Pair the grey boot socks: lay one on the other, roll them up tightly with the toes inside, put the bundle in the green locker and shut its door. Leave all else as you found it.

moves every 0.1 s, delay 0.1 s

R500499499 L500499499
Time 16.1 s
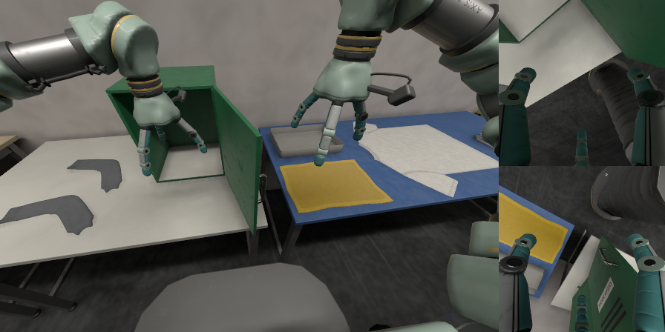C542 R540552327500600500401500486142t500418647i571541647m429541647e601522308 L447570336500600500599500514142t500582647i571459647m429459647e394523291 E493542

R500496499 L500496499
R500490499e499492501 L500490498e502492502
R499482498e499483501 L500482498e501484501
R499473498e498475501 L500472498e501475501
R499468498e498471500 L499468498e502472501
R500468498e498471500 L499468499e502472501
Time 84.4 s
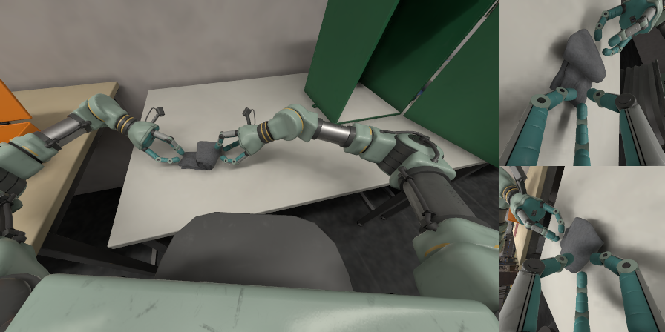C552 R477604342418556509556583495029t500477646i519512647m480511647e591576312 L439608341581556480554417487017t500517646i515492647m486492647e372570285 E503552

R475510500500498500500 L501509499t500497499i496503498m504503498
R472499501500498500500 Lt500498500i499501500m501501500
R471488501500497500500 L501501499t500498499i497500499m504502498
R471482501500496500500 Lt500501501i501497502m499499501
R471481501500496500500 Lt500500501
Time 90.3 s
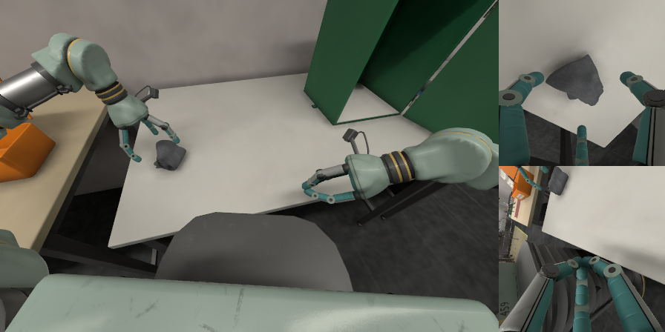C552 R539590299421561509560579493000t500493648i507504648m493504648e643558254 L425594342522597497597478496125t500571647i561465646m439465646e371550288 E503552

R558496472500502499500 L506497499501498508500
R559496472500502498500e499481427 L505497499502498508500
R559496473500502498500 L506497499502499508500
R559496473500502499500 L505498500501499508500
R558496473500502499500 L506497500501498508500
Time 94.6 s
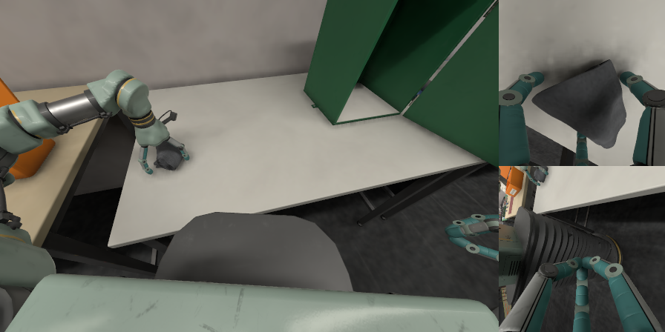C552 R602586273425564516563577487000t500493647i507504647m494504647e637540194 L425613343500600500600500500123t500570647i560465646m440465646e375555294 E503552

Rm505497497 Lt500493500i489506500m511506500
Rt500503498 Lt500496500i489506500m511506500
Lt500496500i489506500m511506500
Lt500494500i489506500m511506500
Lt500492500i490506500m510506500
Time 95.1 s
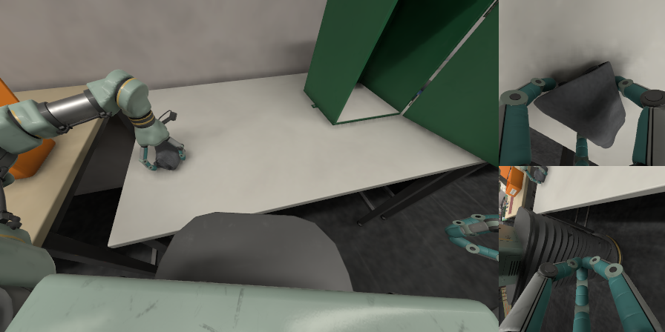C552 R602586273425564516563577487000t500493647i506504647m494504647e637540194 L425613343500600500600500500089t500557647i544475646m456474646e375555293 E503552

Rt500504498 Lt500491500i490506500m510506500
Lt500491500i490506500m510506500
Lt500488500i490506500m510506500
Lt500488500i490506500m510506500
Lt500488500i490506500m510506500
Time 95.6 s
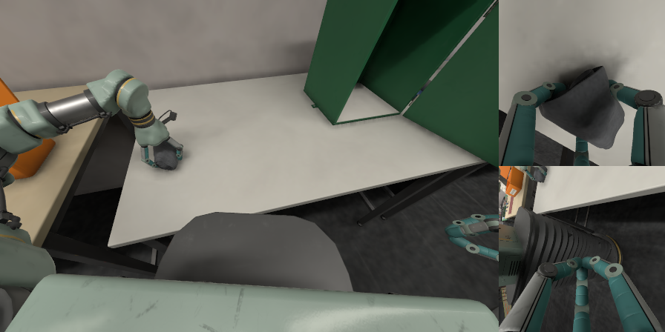C552 R602586273425564516563577487000t500493647i506504647m494504647e637540194 L425613343500600500600500500060t500544647i530483646m469482646e375555294 E503552

Lt500488500i496503500m505503500
Lt500488500i496503500m504503500
Lt500498499
Lt500496499i492505498m508505498
Lt500493497i488507495m512507495
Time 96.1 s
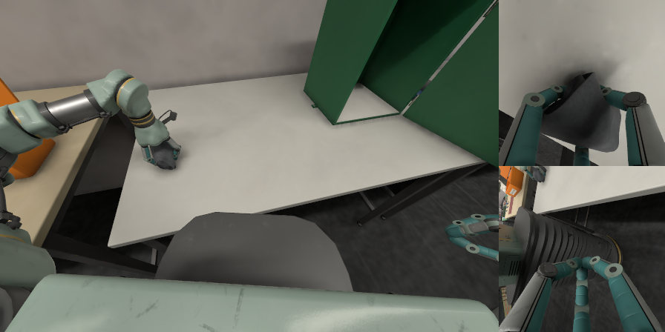C552 R602586273425564516563577487000t500493647i506504647m494504647e637540194 L425613343500600500600500500036t500528647i522488647m478487647e375555294 E503552

Lt500491497i487507495m513507495
hold
Lt500495499m507504498
hold
Ri495497497 Lt500496499i494503498m506503498
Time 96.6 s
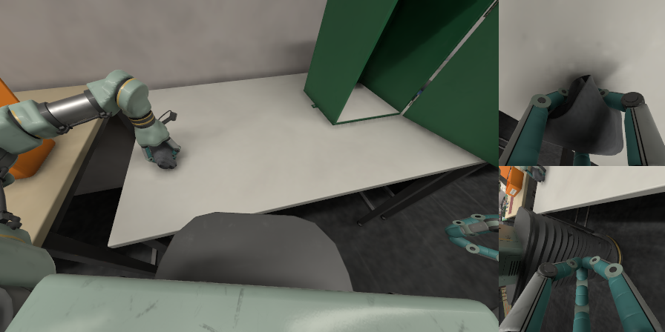C552 R602586273425564516563577487000t500493647i506504647m494504647e637540194 L425613343500600500600500500017t500522644i512494643m487493644e375555293 E503552

Lt500497499i495502498
Lt500499500i497501500m503501499
Lt500501501i499500500m501500500
Li500499501m500500501
Lt500501501m500500501
Li500499501m500500501
hold
hold
hold
hold
Li500500501
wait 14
L500496499
Ri495498497 L500486499
L500471499
L500454500i500500499
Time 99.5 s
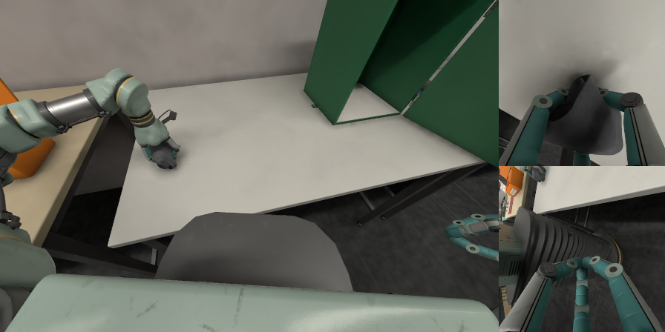C552 R602586273425564516563577487000t500493647i507504647m494504647e637540194 L425612343500600500600500500021t500523646i514492647m485492646e375554293 E503552

L504444499501497498500
L513443499503493494500
L522451499505489489500
L529464499506486486500
L532476499506485485500
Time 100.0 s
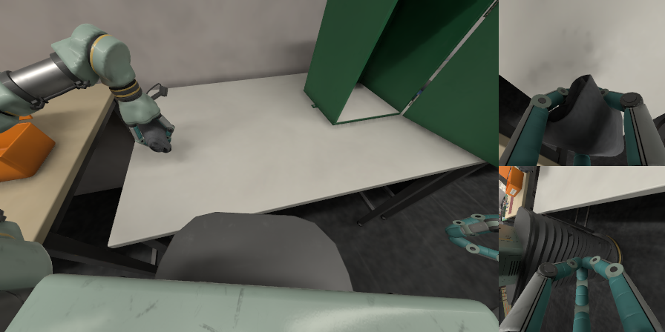C552 R602586273425564516563577487000t500493646i507504647m494504647e637540194 L429591343506600503600494507021t500523646i514492646m485492646e376545294 E503552

L533485499506484485500
L533489499507484484500
L533490499507484484500
L533490498507484484500
L533490498507484484500
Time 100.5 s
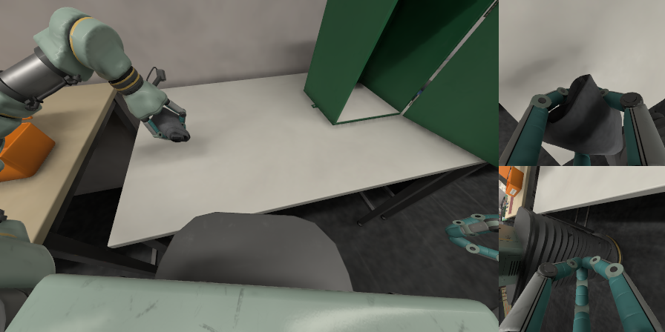C552 R602586273425564516563577487000t500493646i507504647m494504647e637540194 L444583344525595517591471528021t500523646i514492646m486492646e376550294 E503552

Rm505498497 L533490498507484484500
L533490499507484484500
L534490499507484484500
L534490499507484484500
L534490498507485484500
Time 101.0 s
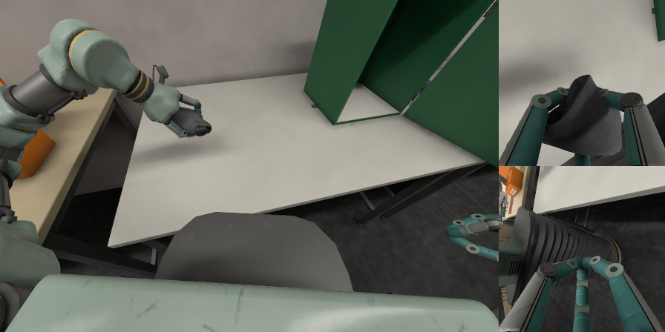C552 R602586273425564516563577487000t500493646i507504647m494505647e637540194 L459579345540585535573448543021t500523646i514492646m486492646e378556296 E503552

L534490498507485484500
L531491498507485485500
L526493498505487487500
L519494499504491490500
hold
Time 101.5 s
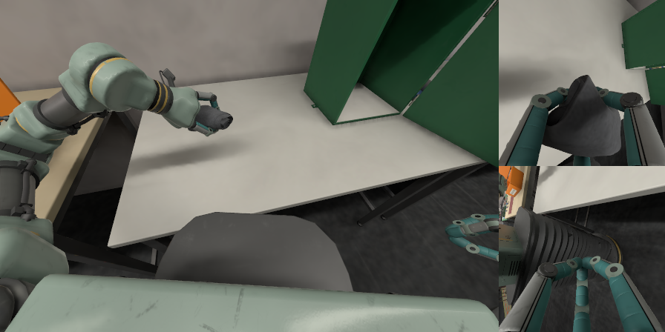C552 R602586273425564516563577487000t500493646i507504647m494505647e637540194 L474575345547570553549429551021t500523646i514492646m486492646e383562302 E503552

L503498499
hold
hold
hold
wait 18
B500499500
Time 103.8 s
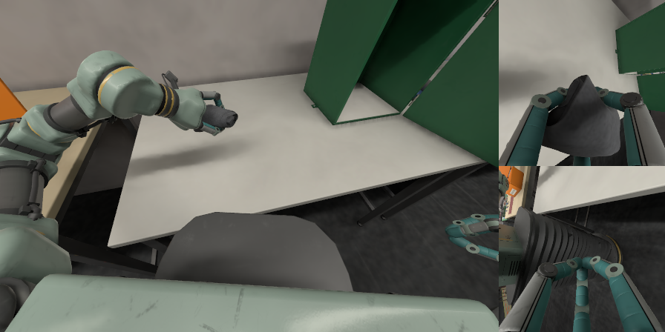C552 R602586273425564516563577487000t500493646i507504647m494505647e637540194 L477574345548567556543426551021t500523646i514492646m486492646e385563303 E503552

B500498501
B500496501
B500495501
B500494501
B500493502
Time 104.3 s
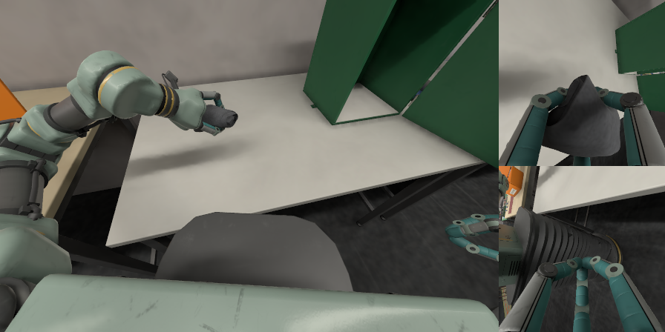C552 R602586273425564516563577487000t500493646i507504647m494505647e637540194 L477574345548567556543426551021t500523646i514492646m486492646e385563303 E503552

B500492502
B500491502
B500490502
B500490503
B500490503
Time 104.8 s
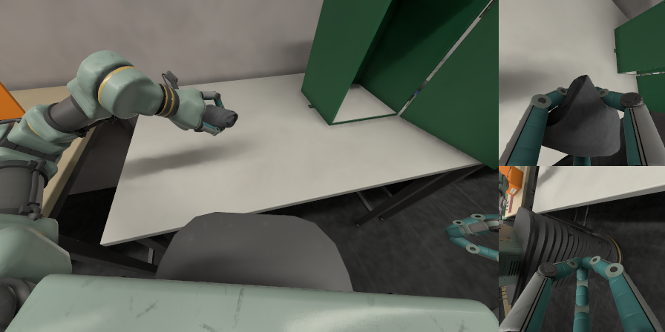C552 R602586273425564516563577487000t500493646i507504647m494505647e636540194 L477574345548567556543426551021t500523646i514492646m486492646e385563303 E503552

B499490502
B499489502
B500489503
B500490503
Rt500504498 B500491502
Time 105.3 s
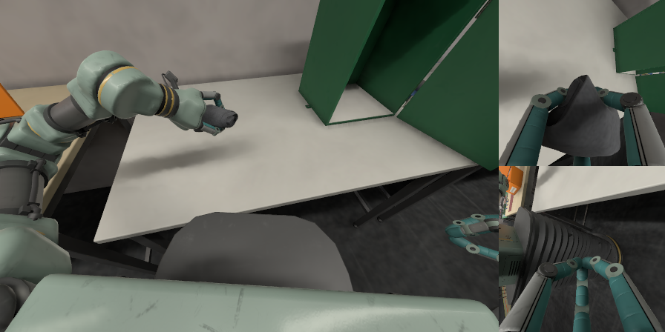C552 R601586273425564516563577487000t500493646i507504647m494505647e636540194 L477574345548567556543426551021t500523646i514492646m486492646e385563303 E503552

B500492502
B500493502
B500494501
B500494501
B500495501
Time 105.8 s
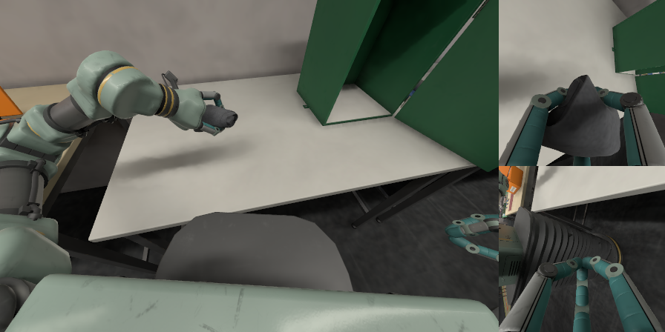C552 R601586273425564516563577487000t500493646i507504647m494505647e636540194 L476574345548567556543426551021t500523646i514492646m486492646e385563303 E503552

hold
hold
B500499500
hold
B500497501
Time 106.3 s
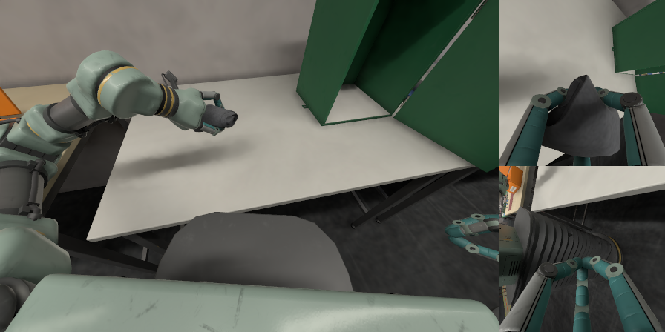C552 R601586273425564516563577487000t500493646i507504647m494505647e637540194 L477574345548567556543426551021t500523646i514492646m486492646e385563303 E503552

B500496501
B500494502
B500493502
B500492502
B500492502
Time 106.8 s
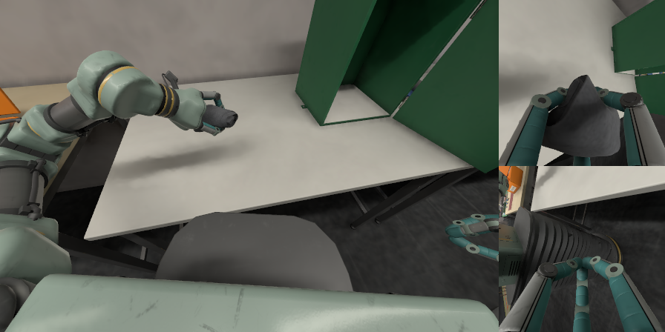C552 R602586273425564516563577487000t500493646i507504647m494505647e636540194 L477574345548567556543426551021t500523646i514492646m486492646e385563303 E503552

B499491502
B499490502
B500489502
B500489503
B500490503
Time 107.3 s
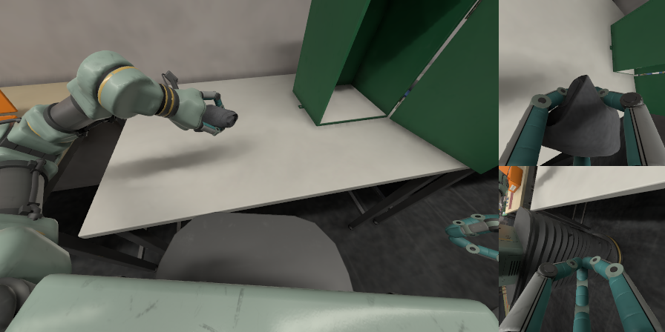C552 R602586273425564516563577487000t500493646i507504647m494505647e636540194 L477574345548567556543426551021t500523646i514492646m486492646e385563303 E503552

B500490502
B500490502
B500491502
B500491502
B500492502
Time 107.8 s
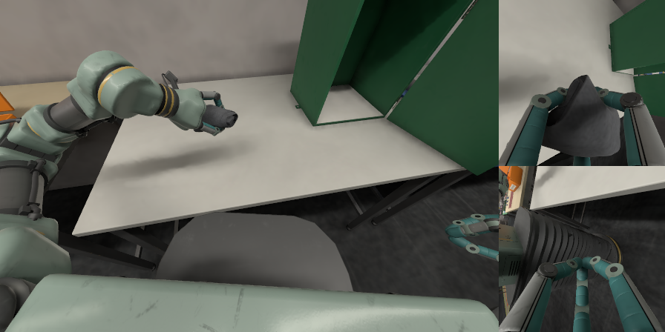C552 R601586273425564516563577487000t500493646i507504647m494505647e636540194 L476574345548567556543426551021t500523646i514492646m486492646e384563303 E503552

B500493502
B500495501
B500496501
B500497501
hold
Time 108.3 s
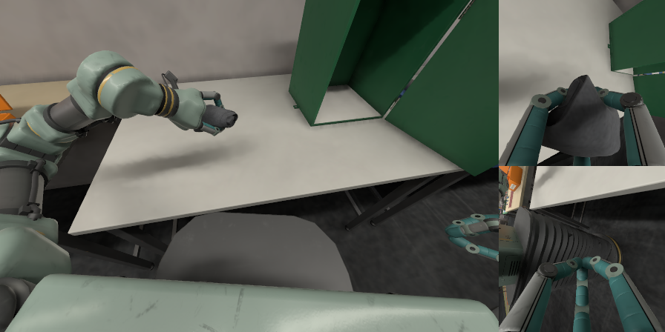C552 R601586273425564516563577487000t500493646i507504647m494505647e636540194 L476574345548567556543426551021t500523646i514492646m486492646e385563303 E503552

hold
B500499500
B500497501
B500496501
B500495501
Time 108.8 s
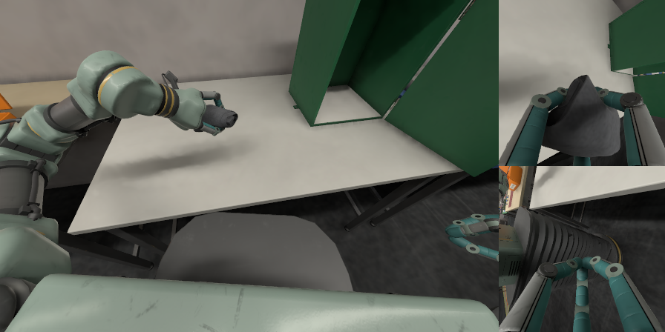C552 R602586273425564516563577487000t500493646i507504647m494505647e637540194 L477574345548567556543426551021t500523646i514492646m486492646e385563303 E503552

B500493501
B500492502
B499491502
B499491502
B500490503
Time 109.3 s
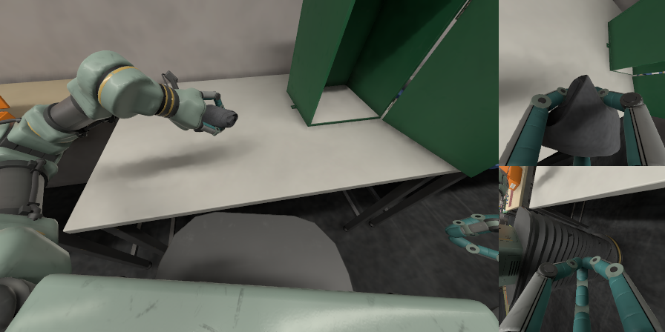C552 R602586273425564516563577487000t500493646i507504647m494505647e636540194 L477574345548567556543426551021t500523646i514492646m486492646e385563303 E503552

Rt500505498 B500490503
B500489503
B500489502
Rt500504498 B500490502
B500491502
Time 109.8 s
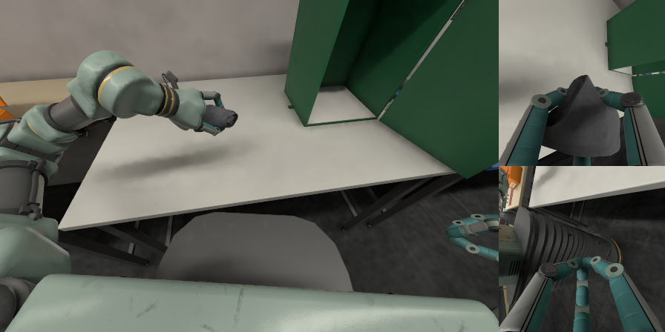C552 R601586273425564516563577487000t500494646i507505647m494505647e636540194 L477574345548567556543426551021t500523646i514492646m486492646e384563303 E503552

B500491502
B500491502
B500492502
B500493502
B500494502
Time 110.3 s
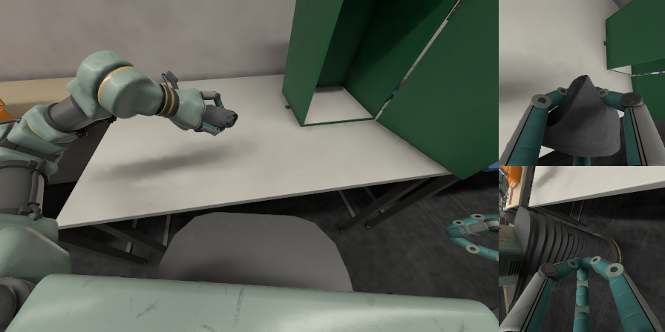C552 R601586273425564516563577487000t500494646i507505647m494505647e636540194 L477574345548567556543426551021t500523646i514492646m486492646e384563303 E503552

B500496501
Rm504497497 B500497500
hold
hold
B500499501
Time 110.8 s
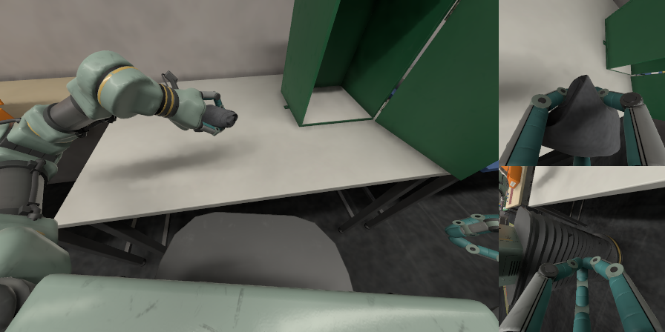C552 R601586273425564516563577487000t500494646i507505647m493505647e637540194 L476574345548567556543426551021t500523646i514492646m486492646e385563303 E503552

B500497501
B500496501
B499495501
B499493502
B500492502
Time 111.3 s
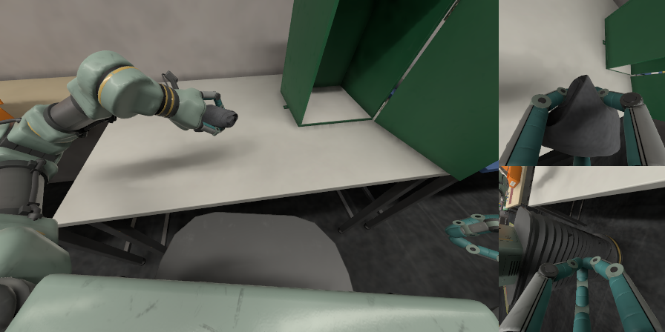C552 R602586273425564516563577487000t500494646i506505647m493505647e636540194 L477574345548567556543426551021t500523646i514492646m486492646e385563303 E503552

B500491502
B500491502
B500490503
B500490503
Rt500503498 B500490502
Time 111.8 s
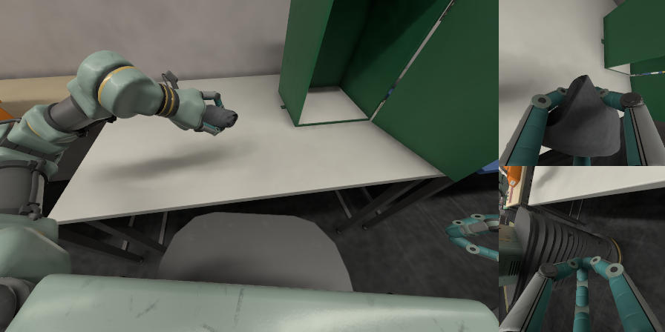C552 R602586273425564516563577487000t500494646i506505647m493505647e636540194 L477574345548567556543426551021t500523646i514492646m486492646e385563303 E503552

B500490502
B500489502
B500490503
B500491502
B500491502
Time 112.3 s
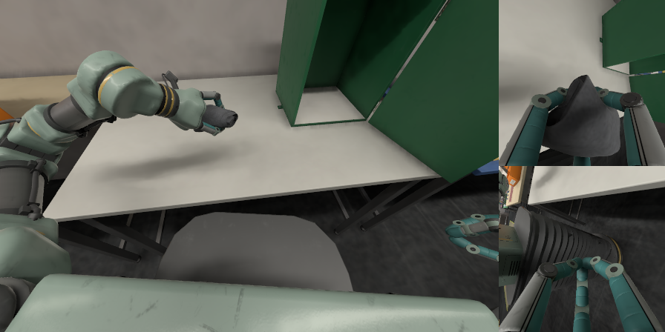C552 R601587273425564516563577487000t500493646i506505647m493505647e636540194 L476574345548567556544426551021t500523646i514492646m486492646e384563303 E503552

B500492502
Rm505497498 B500494502
B500495501
B500496501
B499497501
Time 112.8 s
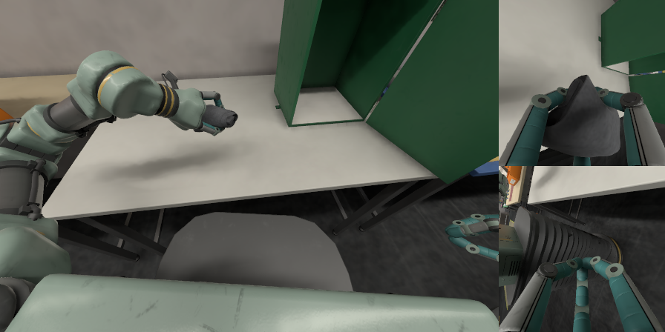C552 R601586273425564516563577487000t500493646i506505647m493505647e636540194 L476574345548567556543426551021t500523646i514492646m486492646e385563303 E503552

Rm505497497
B500499500
B500498500
B500497501
B500496501
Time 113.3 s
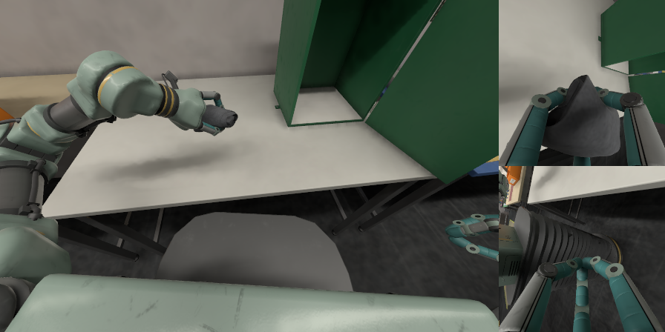C552 R602586273425564516563577487000t500493646i507505647m494505647e637540194 L477574345548567556543426551021t500523646i514492646m486492646e385563303 E503552

B500495501
B500493501
B500492502
B500491502
B500490503
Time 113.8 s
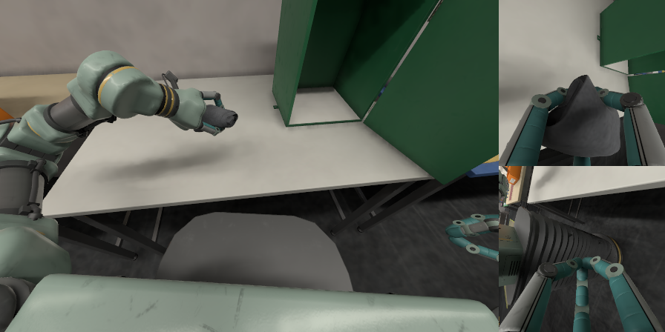C552 R602586273425564516563577487000t500493646i507505647m494505647e636540194 L477574345548567556543426551021t500523646i514492646m486492646e385563303 E503552

B500490503
B500490503
B500490502
B500490502
B500490502
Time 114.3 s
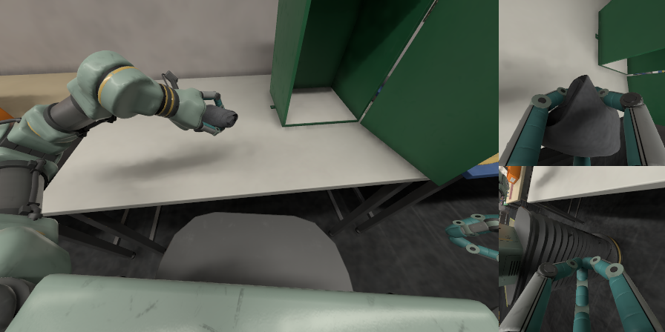C552 R602586273425564516563577487000t500493646i507505647m494505647e636540194 L477574345548567556543426551021t500523646i514492646m486492646e385563303 E503552

B500490502
B500491502
B500492502
B499493502
B499494502
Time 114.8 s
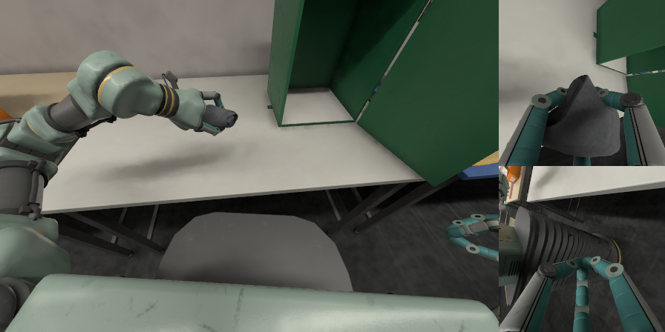C552 R601586273425564516563577487000t500493646i507505647m494505647e636540194 L476574345548567556543426551021t500523646i514492646m486492646e384563303 E503552

B500495501
B500496501
hold
hold
B500499500
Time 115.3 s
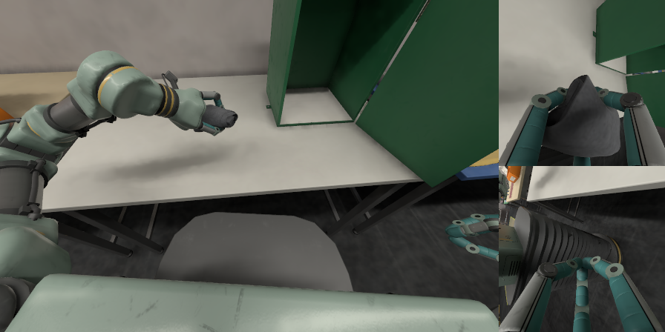C552 R601587273425564516563577487000t500493646i507505647m494505647e636540194 L476574345548567556543426551021t500523646i514492646m486492646e385563303 E503552

B500497500
B500496501
B500495501
B500494502
B500493502
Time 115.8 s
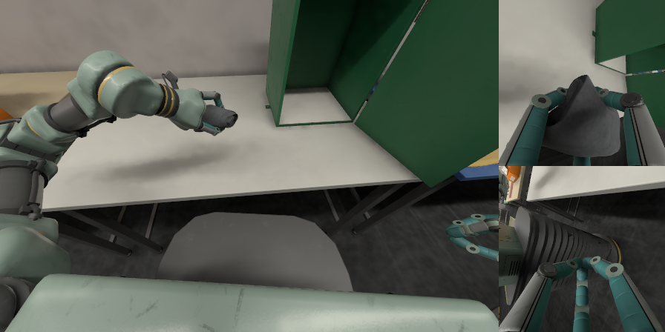C552 R602586273425564516563577487000t500493646i507505647m494505647e636540194 L477574345548567556543426551021t500523646i514492646m486492646e385563303 E503552

B500492502
B500491502
B500490502
B500489502
B500489503
